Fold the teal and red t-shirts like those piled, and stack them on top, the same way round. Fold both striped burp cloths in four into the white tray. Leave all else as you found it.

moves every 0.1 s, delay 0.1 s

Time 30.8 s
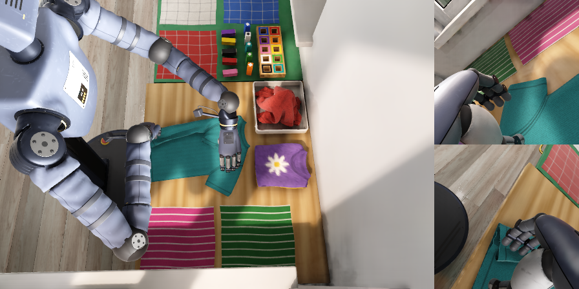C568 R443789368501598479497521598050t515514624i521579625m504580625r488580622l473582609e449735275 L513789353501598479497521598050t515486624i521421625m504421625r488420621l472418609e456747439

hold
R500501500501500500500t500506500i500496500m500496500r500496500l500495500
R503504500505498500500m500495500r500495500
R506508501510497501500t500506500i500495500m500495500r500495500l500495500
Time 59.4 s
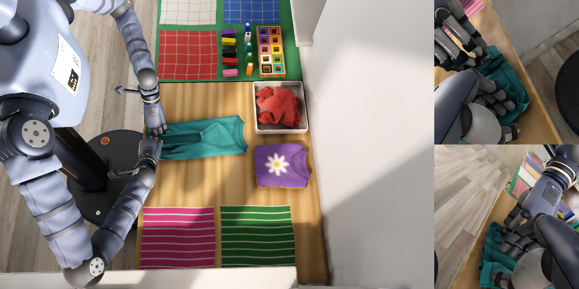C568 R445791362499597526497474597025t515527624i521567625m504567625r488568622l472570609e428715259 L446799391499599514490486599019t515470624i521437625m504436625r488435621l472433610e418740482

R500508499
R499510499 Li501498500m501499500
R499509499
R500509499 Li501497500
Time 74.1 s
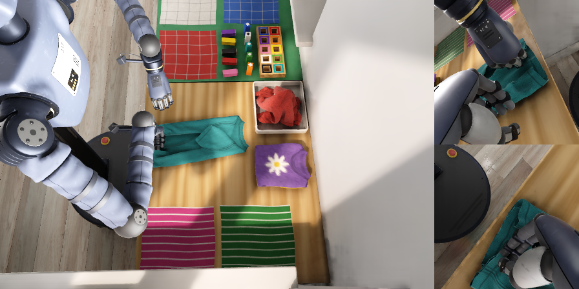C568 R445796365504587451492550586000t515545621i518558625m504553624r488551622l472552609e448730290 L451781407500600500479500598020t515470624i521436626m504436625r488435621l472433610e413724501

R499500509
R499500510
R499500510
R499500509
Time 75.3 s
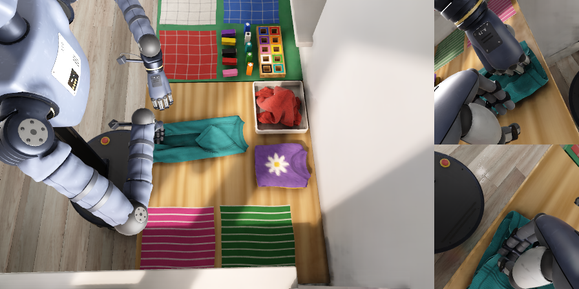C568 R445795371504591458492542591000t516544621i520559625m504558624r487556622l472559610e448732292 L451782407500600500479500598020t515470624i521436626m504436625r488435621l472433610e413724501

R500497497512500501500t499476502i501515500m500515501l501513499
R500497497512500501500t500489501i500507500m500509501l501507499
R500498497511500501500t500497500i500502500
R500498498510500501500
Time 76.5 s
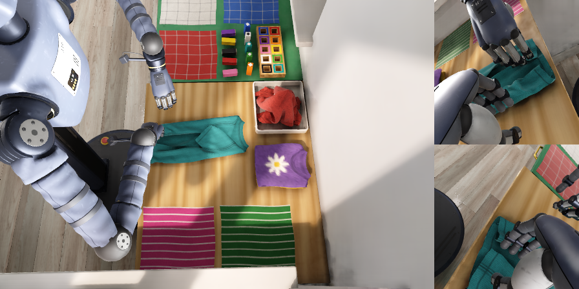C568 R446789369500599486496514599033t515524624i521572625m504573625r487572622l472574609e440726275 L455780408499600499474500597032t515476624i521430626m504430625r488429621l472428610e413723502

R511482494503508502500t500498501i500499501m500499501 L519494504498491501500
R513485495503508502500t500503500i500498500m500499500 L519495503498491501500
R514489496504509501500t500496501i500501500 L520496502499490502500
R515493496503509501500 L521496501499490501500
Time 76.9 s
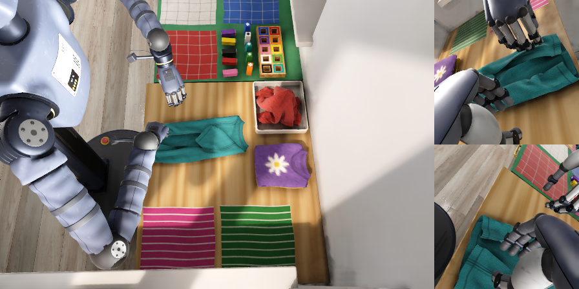C568 R451782367497600491507509599030t515526624i521571625m504571625r487572622l472574609e439721270 L463778410497600497461502592033t515477624i521429626m504429625r488428621l472427610e414723502

R517497497503510501500t500497500 L522497501498490501500
R520500498504512501500 L522498501498489501500
R523501499504513501500i500499500 L523500501498488501500
R526500499504514502500 L525501499498487501500
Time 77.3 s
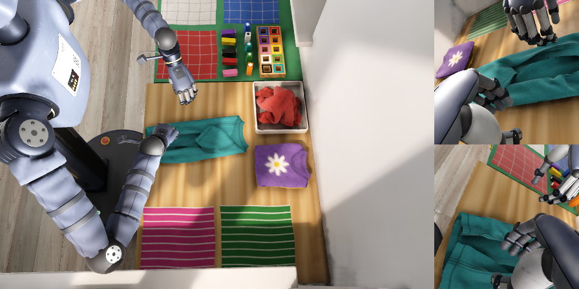C568 R459780366494600498523504597033t515523624i521572625m504571625r487572622l472574609e438719267 L473776410496600493446503584033t515477624i521429626m504429625r488428621l472427610e417725500

R530500499504516502500 L527501497498486501500
R533500498504517501500 L528501496498485501500
R534500499504517500500 L529502495498484501500
R535500499504517501500 L530503494498483501500
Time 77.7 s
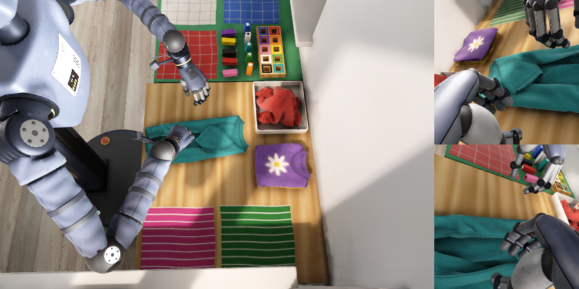C568 R472780366492600505546499589033t515522624i521571625m504571625r487572622l472574609e437720268 L485777409495599489430505571033t515477624i521429626m504429625r488428621l472427610e419729495

R536500499504517501500 L530503493497483500500
R537500499504517500500 L529503493497483500500
R535500500504516500500 L528504492498484500500
R534500500503515500500 L526504492498486500500
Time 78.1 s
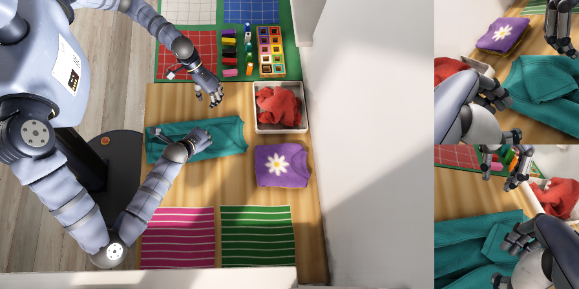C568 R488780366492599513567495574033t515522624i521571625m504571625r487572622l472574609e438723271 L498778406498599484414506551033t515477624i521429626m504429625r488428621l472427610e423736486

R533500500502514500500 L524504492498487500500
R531501500502512500500 L521505493499489500500
R529502501502511500500 L519506493499491500500
R527504502501510500500 L518507494499492500500
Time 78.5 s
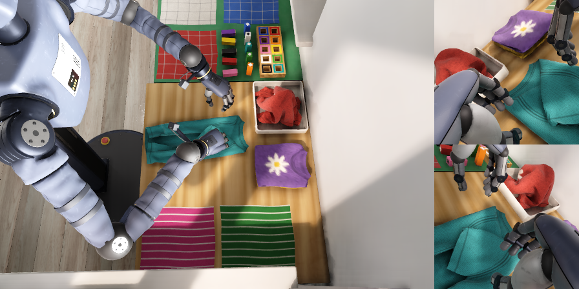C568 R502781366494598518580493560033t515522624i521571625m504571625r487572622l472574609e440727276 L508781403500598482406506534033t515477624i521429626m504429625r488428621l472427610e426740477

R526507502501509500500e509504514 L516509494499493500500
R525511503501508501500 L514511494499493500500
R525514504501507500500 L513513494499494500500
R524516505501507500500 L512515493499494500500
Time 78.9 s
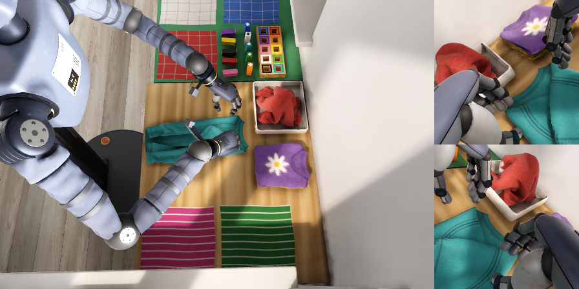C568 R513784368496598521587494549033t515522624i521571625m504571625r487572622l472574609e444729282 L515785400501598480403506524033t515477624i521429626m504429625r488428621l472427610e429743469

R523517505501507500500 L511516493499495499500
R521516505500506500500 L509515494499497499500
R513510503 L505510497500498500500
R505503501 L502503499
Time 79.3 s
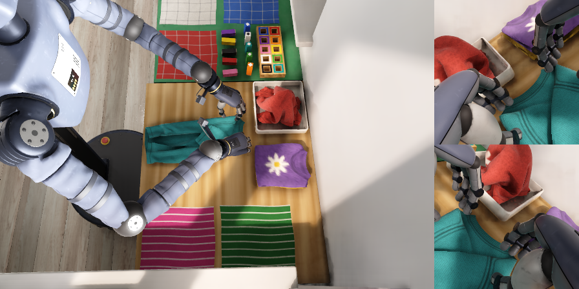C568 R523792370497598522591494541033t515522624i521571625m504571625r487572622l472574609e447732291 L519791398503598479402507518033t515477624i521429626m504429625r488428621l472427610e430745463

hold
hold
hold
hold
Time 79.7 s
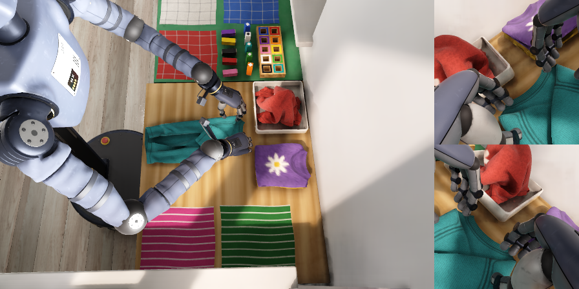C568 R523792370497598522591493541033t515522624i521571625m504571625r487572622l472574609e448732292 L519792397503598479402507517033t515477624i521429626m504429625r488428621l472427610e430745462

R504506501 L504506501
R507511501501500499500 L507511501
R507512501 L507512500499500499500
R505511500 L505511500
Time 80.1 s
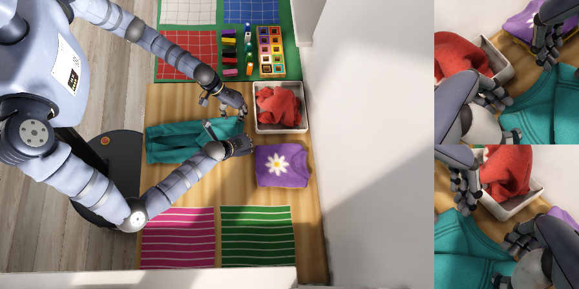C568 R525795370498597522591493541033t515522624i521571625m504571625r487572622l472574609e448733294 L521795398503598479402507517033t515477624i521429626m504429625r488428621l472427610e431745461

R503509500 L502509500
R501508501 L501507500
R499507501 L500506500
R499506500 L500506500
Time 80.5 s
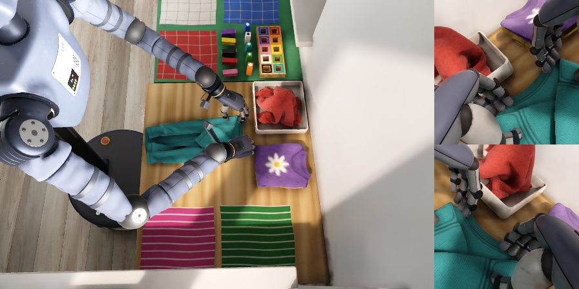C568 R526799371498597523591492541033t515522624i521571625m504571625r487572622l472574609e449734296 L522798398504598478402508517033t515477624i521429626m504429625r488428621l472427610e431745459

hold
hold
hold
Rt499499501 Lt500501500
Rt500502501i500496500m500496500r500496500l500496500 Lt500496500i500505500m500504500r500504500l500504500
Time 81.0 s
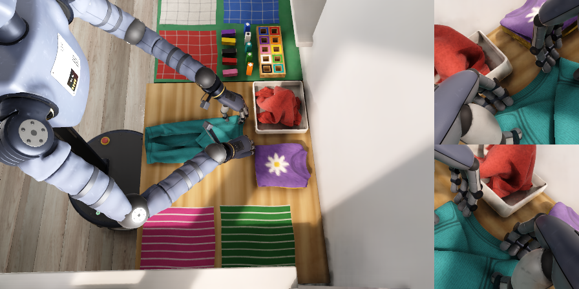C568 R526799371498597523591492541033t515523624i521571625m504571625r487572622l472574609e448734296 L522799398504598478402508517033t515477624i521429626m504429625r488428621l472427610e431745459

Rt500503500i500495500m500495500r500495500l500495500 Lt500495500i500506500m500505500
Rt500505500i500495500m500495500r500495500l500495500 Li500506500r500505500l500505500
Rt500505500i500495500m500495500r500495500l500495500 L500502500t500496500i500506500m500505500r500505500l500506500
Ri500495500m500495500r500495500l500495500 Lt500496500i500506500m500505500l500506500
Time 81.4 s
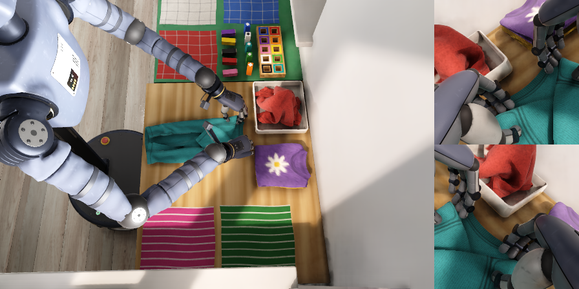C568 R526799371498597523591492541024t516526624i521565625m504566625r487567622l472568609e448734296 L522799398504598478402508517024t515473624i521435626m504434625r488433621l472432610e431745459

Rt499505500i500495500m500495500r500495500l500494500 L500502501t500496500i500506500m500505500r500505500l501506499
Rt499505500i500495500m500495500r500495500l501494500 Lt499496500i500506500m500505500r500505500l501507499
Rt499505500i500495500m500495500r500494500l501494500 Lt499496500i500506500m500505500r500505500l500506500
Rt499506500i500495500m500495500r500494500l500494500 Lt499495500i500507500m500505500r500505500l500504500
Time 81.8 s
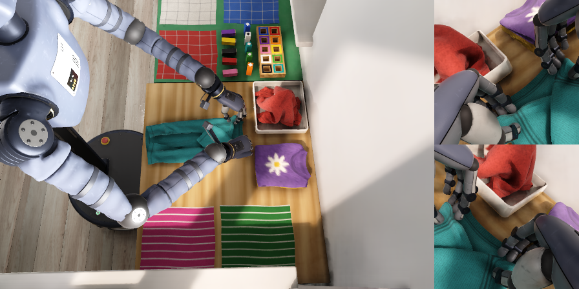C568 R526799371498597523591492541014t516530625i521559626m504560625r487561622l472561609e448734296 L522799398504597478402508517013t516470625i521443626m504440625r488439622l473441609e431746459

Rt499506500i500494500m500495500r500494500l500495500 Lt499495500i500507499m500505500r500505500l500505500
Rt499507500i500494500m500495500r500494499l500495500 Lt499494500i500508498m500505500r500505500l500505500
Rt499508499i500494499m500494499r500493499l500494500 Lt499493500m500506500r500505500l500505500
Rt499508499i500494499m500494500r500494499l500494500 Lt499492499m500506499r500505500l500505500
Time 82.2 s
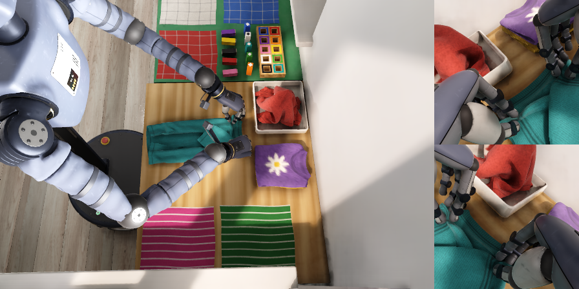C568 R526799371498597523591492541003t516535626i521552626m504554626r487554622l472554609e448734296 L522799398504597478402508517004t515467625i521451625m504445626r488445622l472447609e431746459

Rt499509499i500495499m500494500r501494500 Lt500496499m500507499r500506500
Rt499505498i500497499m500496499 Lt500489497i499503499m500503498r500506500
R499504499t500518494i499492497m501495497 Lt502477492i499509496m500505497
Rt502531488i498486494m501492496 Lt503466485i498516493m500508495
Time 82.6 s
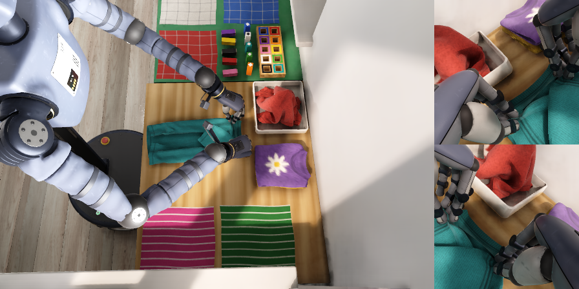C568 R526799371498597523591492541000t516536626i522549625m503550626r488548622l472549609e448734296 L522799398504597478402508517000t515464625i521451625m504449626r487451622l472451609e431746459

Rt503539481i497482491m501490494 Lt504464482i498518491
Rm501490495 Lm501509495
Rt503536482
R499503499 L499502500t505466483
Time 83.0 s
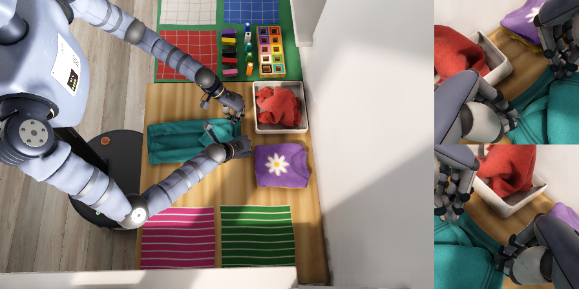C568 R526799371498597523591492541000t515541625i522550626m504549625r488548622l472549609e448734296 L522799398504597478402508517000t514461625i520450626m504449625r488453622l472451609e431746459

L498502500
hold
R498503500
hold
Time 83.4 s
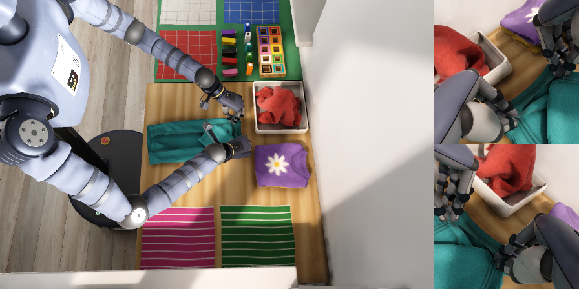C568 R526799370499597523591492541000t515543625i522551626m504550626r488548622l472549609e448734296 L522799398504597478402508517000t514461625i520450626m504449625r488453622l472451609e431746459

R498503499 L498502501
R498503499
hold
hold
hold
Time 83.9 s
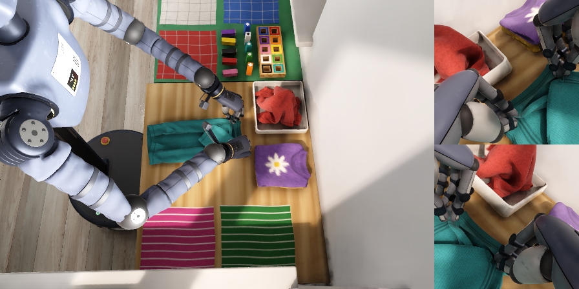C568 R525799370499597523591492541000t515543624i522551626m504550626r488548622l472549609e448734296 L522799398504597478402508517000t514461625i520450626m504449625r488453622l472451609e431746459

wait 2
R498499499 L499499500
R498496499 L499495500501500501500
R499492500 L499492500
R499490500500500501500 L498489500
R499488500 L498488500
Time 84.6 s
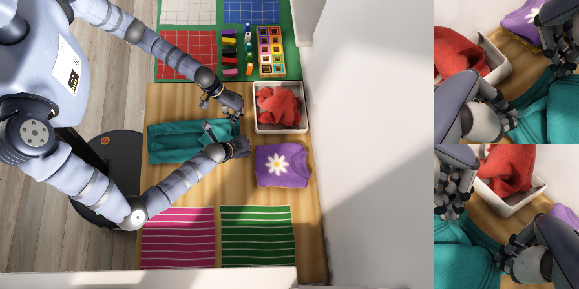C568 R525797370498597522591492541000t515543624i522551626m504550626r488547622l472549609e448734295 L521797398503598479402507518000t514461625i520450626m504449625r488453622l472451609e431746460

R498487500 L498488500
R498486499 L499487500
R498486499 L498485500
R498484500 L498484499
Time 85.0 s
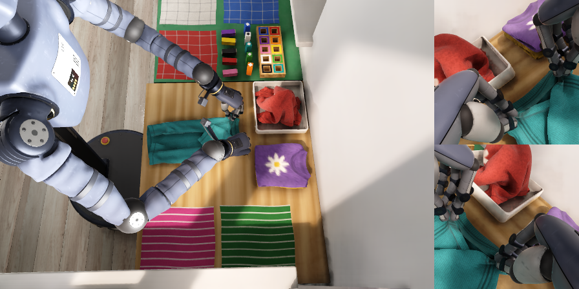C568 R524792370497597522591493541000t515543624i522551626m504550626r488547622l472549609e448733293 L521792398503598479402507517000t514461625i520450626m504449625r488453622l472451609e431745461

R497483500500500499500 L497483500
R497482499 L496482500
R496482499e501493491 L496481500499500499500
R496481500 L496481499
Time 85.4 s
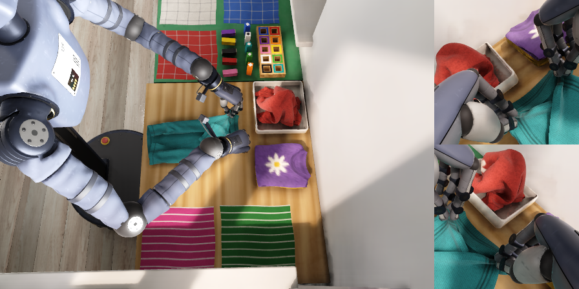C568 R523785370498597522591492541000t515543624i522551626m504550626r488547622l472549609e447731290 L519785398503598479402507517000t514461625i520450626m504449625r488453622l472451609e431745463

R495482500500500499500 L495482499e502497506
R494482500 L495482499500500499500e502497506
R494482499 L494483500
R493482499 L493483499
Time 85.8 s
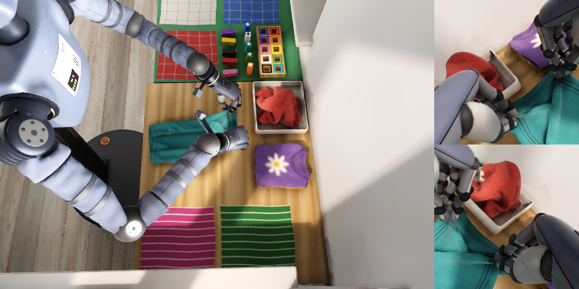C568 R521777370500597523591491541000t515543624i522551626m504550626r488547622l472549609e448729287 L517777397505597478402509517000t514461625i520450626m504449625r488453622l472451609e431744465

R492483499501500499500 L492483499
R492483498 L492482499500500499500
R492484498 L492483499
R494490500 L494490499
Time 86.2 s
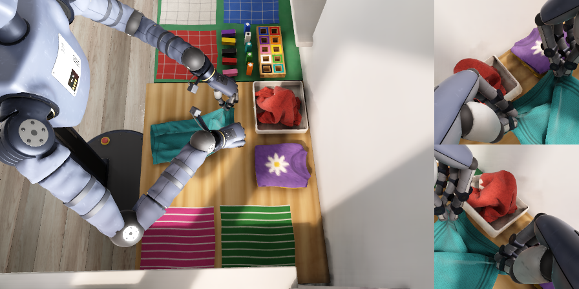C568 R518769369501597523591490540000t515543624i522551626m504550626r488547622l472549609e447728283 L514769397506597478402510517000t514461625i520450626m504449625r488453622l472451609e431743467

L498497500
R500500500
hold
hold
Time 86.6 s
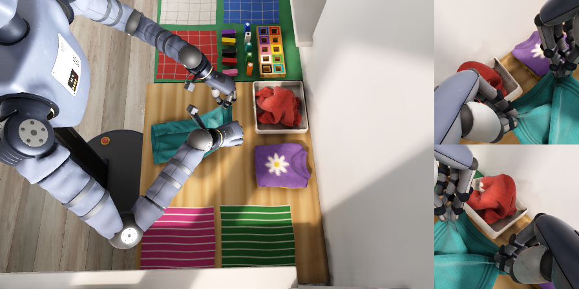C568 R516767369501597523591490540000t515543624i522551626m504550626r488547622l472549609e446727282 L513767397506597478402510517000t514461625i520450626m504449625r488453622l472451609e431743467

hold
R487499498500500499500 L487498499500500499500
R474498497501500498500 L474497497500500498500
R468497497501500498500 L468498496499500497500
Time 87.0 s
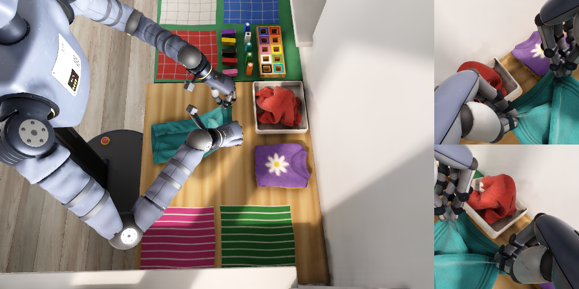C568 R515767369501597523591489540000t515543624i522551626m504550626r488547622l472549609e445727281 L511766396507597478402511517000t514461625i520450626m504449625r488453622l472451609e429743468

R471497497501500498500 L470498496
R475499497501500498500 L475499497500500498500
R479501497501500498500 L479500498500500498500
R480501498501500498500 L480501498499500498500
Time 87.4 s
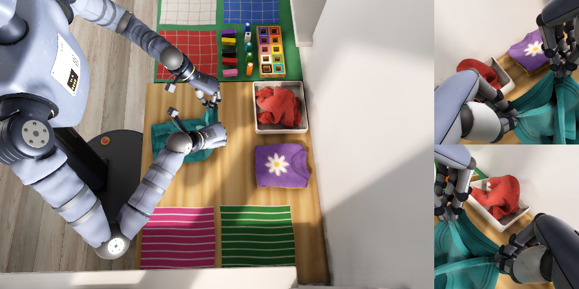C568 R502766367504597525591486540000t515543624i522551626m504550626r488547622l472549609e437729276 L499765395511597477403515517000t514461625i520450626m504449625r488453622l472451609e421746470

R480500498501500498500 L480501498499500498500
R481500498501500498500e488499491 L481501498500501498500
R482501498501500498500 L482501498500501498500
R482503498501500498500 L482503498500500498500e485501505
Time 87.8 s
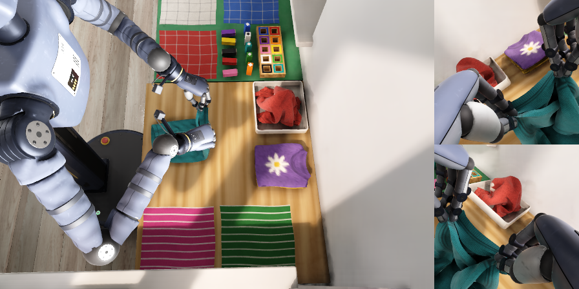C568 R494766366508596526590482540000t515543624i522551626m504550626r488547622l472549609e431730272 L490766394514596477403518517000t514461625i520450626m504449625r488453622l472451609e413748471

R482506498501500498500 L482506498500500498500e484501504
R481509498501500498500 L482509497499500498500e481502503
R481512498501499498500 L482512498499500498500e479503503
R482515497501500498500 L482515498500500497500e478502503
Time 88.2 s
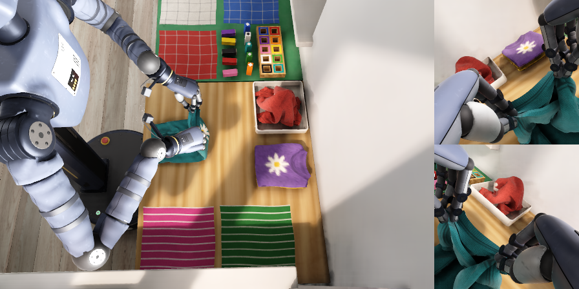C568 R486768365511595528589478539000t515543624i522551626m504550626r488547622l472549609e424730269 L483768393516596476404521517000t514461625i520450626m504449625r488453622l472451609e406749473

R483517498501500498500 L482517498500500497500
R483517498501500498500 L483517498
R483517498501500498500 L483517498499500498500
R483516498501500498500 L483516498499500497500
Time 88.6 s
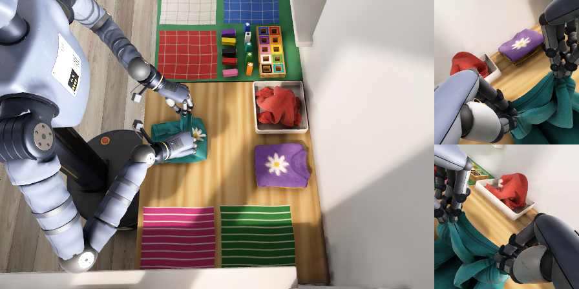C568 R479775364514595529589475539000t515543624i522551626m504550626r488547622l472549609e415732268 L475775392520595476405524517000t514461625i520450626m504449625r488453622l472451609e397749474

R483516498501500498500 L483516498
R483516498501500498500 L483516499500500498500
R484517498501500498500 L484516499500500497500
R485516498500500498500 L485516498
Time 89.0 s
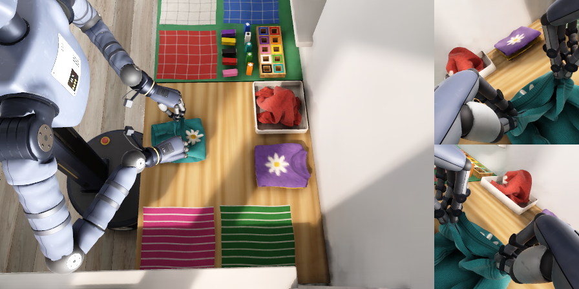C568 R472782363516594531588472539000t515543624i522551626m504550626r488547622l472549609e406734267 L468782391523594475406528517000t514461625i520450626m504449625r488453622l472451609e387749473

R486514498500500498500 L486515498499500498500
R488513499501500498500 L487513499499500498500
R489512499501500498500 L489511499499499498500
R489510499501500498500 L490510499500499498500
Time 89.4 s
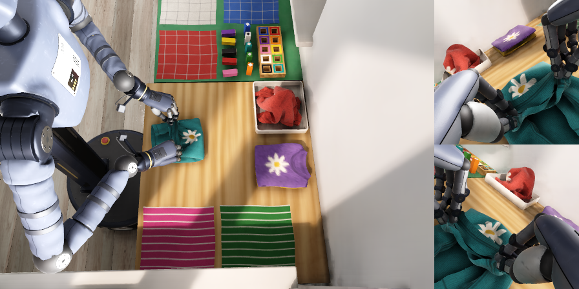C568 R466788362519593532587469539000t515543624i522551626m504550626r488547622l472549609e398735268 L462788390526593474407531517000t514461625i520450626m504449625r488453622l472451609e379748472

R490509498 L490510499e490498499
R491509499501500499500 L491509499500500499500
R492508500 L493507499
R495505500500500499500 L496504500499500499500
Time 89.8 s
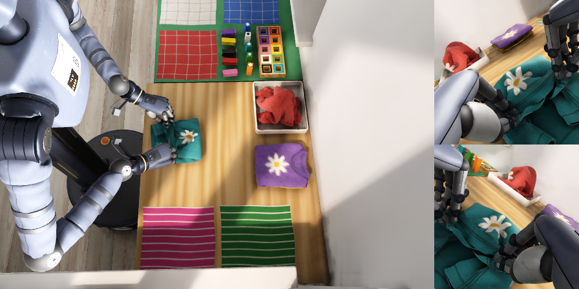C568 R462792362521592533586467538000t515543624i522551626m504550626r488547622l472549609e391736269 L458792389529592474407533517000t514461625i520450626m504449625r488453622l472451609e374748471

L498502500
R500500499
hold
R501499500t504531483i497481491 L501499500501500501500
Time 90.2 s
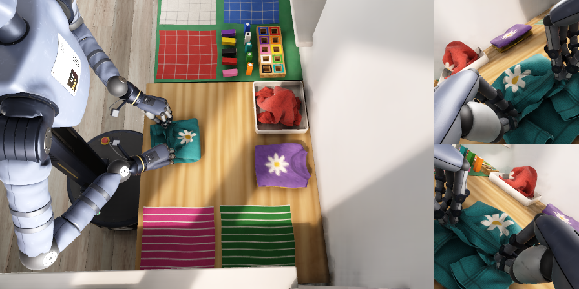C568 R460793362522592533586466538000t515543624i522551626m504550626r488547622l472549609e389736270 L457794389529592474407534516000t514461625i520450626m504449625r488453622l472451609e372747471

R502498501499501503500t502519491i498490496m500498497r499507501l499506501e514498496 L502498500501500504500t503479490i500509496m500501498r499493501l498493501
R503498501497501507500t501494499i500511501m500509498r499520502l498516501e524497493 L503497501501500507500t501503498i501489500m500486500r499481501l498484502
R505497500496500509500t500477501i500520501m500522501r499529501l500528500 L504497501502500509500t501520500i500478500m500481500r500475500l500475500
R504497501496499509500t500471501i499524499m500524500r501519499l501521499 L504497500502500509500t501525501i499478500m500478500r500482500
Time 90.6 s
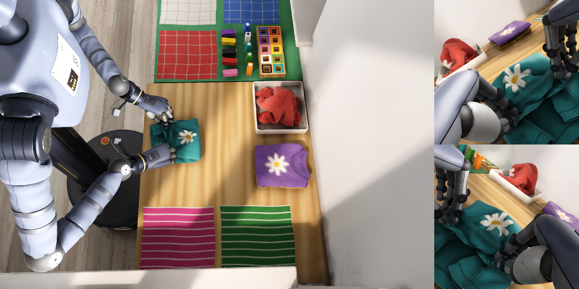C568 R461793362518593531588471538000t515543624i522553626m504554625r487555623l471556610e394736268 L457793390524594475406529517000t514460623i522447626m504445625r487445623l470443610e375748472

R504497501496500509500t500479501m500517500r501507498 L504497500502500509500t500519501i499483499m500486500r501492499l501490499
R503497501496500509500t500492499m500506499r500504499l501505499 L503497500502500509500t500507500i500493499r501494499l501494499
R503496501497500509500i500502500 L504497500502500510500i500498500
R503496501497500509500 L504497500501500510500
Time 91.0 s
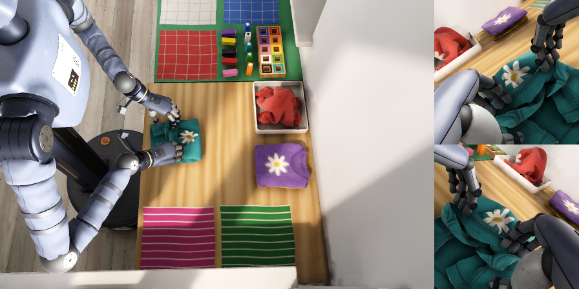C568 R462792362505597525590485540044t515517625i521576625m504577625r488574622l472577609e404735268 L458792390512597478403516517044t515483624i521424625m504424625r488426622l471424610e383750472

R504497501496500508500 L504496500501500509500
R504497501496499508500 L504497500502500508500
L502498499501500505500
hold
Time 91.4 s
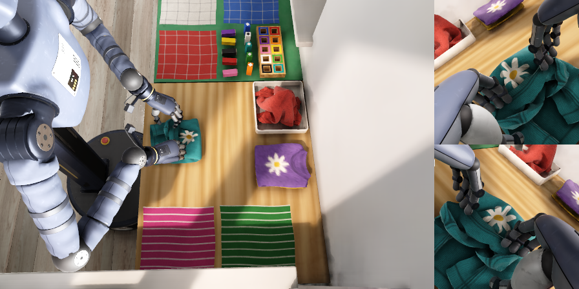C568 R463791362493598520591499541044t515517624i521577626m504576625r487577622l472579609e412734269 L460791390498598480402502517045t515483624i521424625m504423625r488423622l472421609e390751470

hold
hold
R503496501499500502500 L504496501501500503500
R507493501498500505500 L507493501501500505500
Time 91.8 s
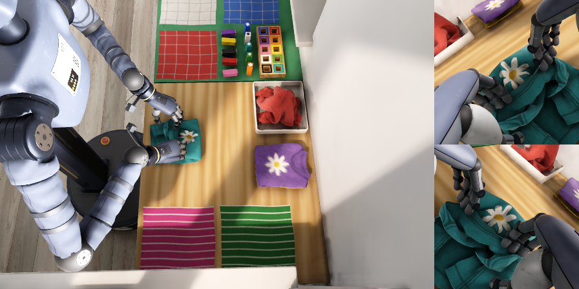C568 R463790362492598519591500541044t515517624i521577626m504576625r487577622l472579609e413734269 L460790390497598480401500517045t515483624i521424625m504423625r488423622l472421609e391751470

R510493501498500506500 L510493501501500506500
R510496501497500506500 L510496501501500506500
R512499502497500506500 L512498501501500506500
R513501503497500506500 L513501501501501506500e521499496
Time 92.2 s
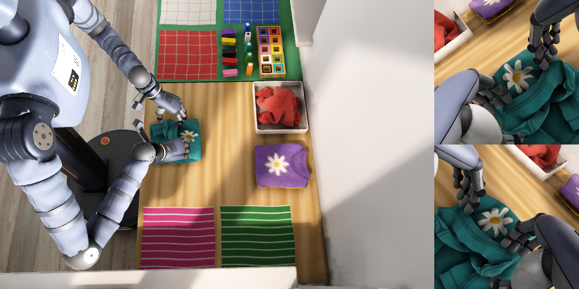C568 R467788362484597516591508541044t515517624i521577626m504576625r487577622l472579609e419734271 L463788390489598481402492517045t515483624i521424625m504423625r488423622l472421609e397752468

R513503502498500505500 L513503501501500506500e520499497
R510504502499500504500 L511504501501500505500e514500496
R505505500499500502500 L505505501e506500497
R501506500 L500506500
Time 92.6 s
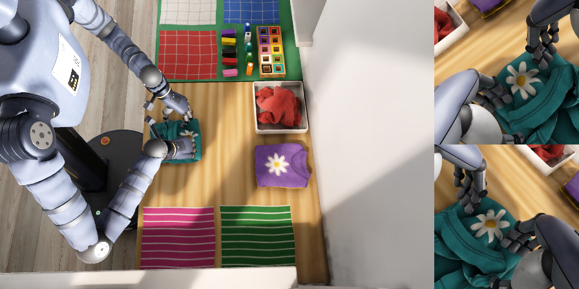C568 R471789363476596513590517540044t515517624i521577626m504576625r487577622l472579609e425735274 L468789391480596482403483517045t515483624i521424625m504423625r488423622l472421609e404752467

R498506500500500500500 L498506500
R498506500 L498506500
R497504500 L497504500
R495502500 L495502500
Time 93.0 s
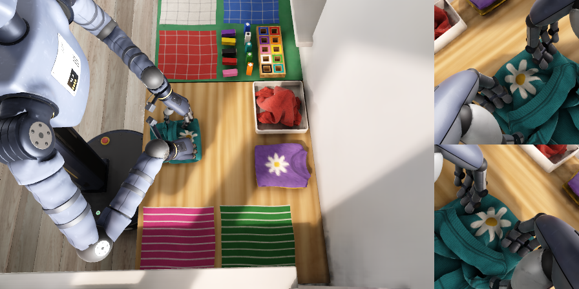C568 R471792363476596512590517540044t515517624i521577626m504576625r487577622l472579609e425735275 L468792391480596483403483517045t515483624i521424625m504423625r488423622l472421609e404752467

R492500499 L492500499
R489500498 L489500498
R487500498 L487500498
R486500498e495498495 L485501498
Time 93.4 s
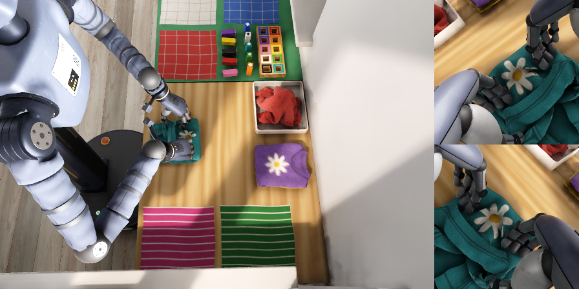C568 R468792363476596513590517540044t515517624i521577626m504576625r487577622l472579609e423735274 L465792390480596483403483517045t515483624i521424625m504423625r488423622l472421609e401752467

R485500498e494498495 L485501499
R485500499e492498495 L485500499
R485500499 L486500498
R485501498 L486501498
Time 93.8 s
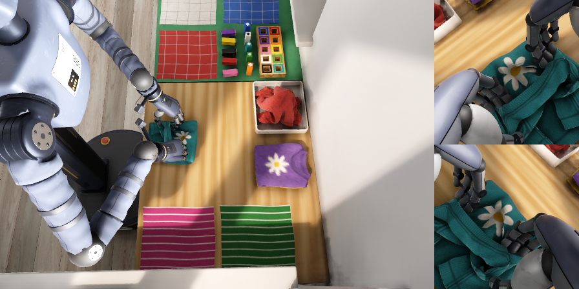C568 R462792362476596513590517540044t515517624i521577626m504576625r487577622l472579609e420735272 L458792390480596482403483517045t515483624i521424625m504423625r488423622l472421609e397752468

R486501498 L486501498
R487501499 L487501499
R487502499 L487502499
R488502499 L488502499
